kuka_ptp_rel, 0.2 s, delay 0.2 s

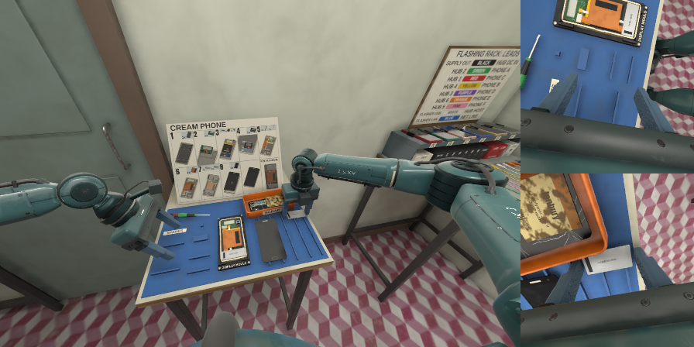R joints 82 42 -94 89 -96 80 -133, 505 -213 18, 0 0 -100, 1 -100 0, 72. L joints 102 59 -112 114 111 -54 -44, 416 158 90, 1 -49 -87, -100 -3 0, 80. Torso joints 387. Base. Camera 116 -16 480, 80 -14 -58, -18 -98 0

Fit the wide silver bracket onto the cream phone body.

R: GRIP(62.7)
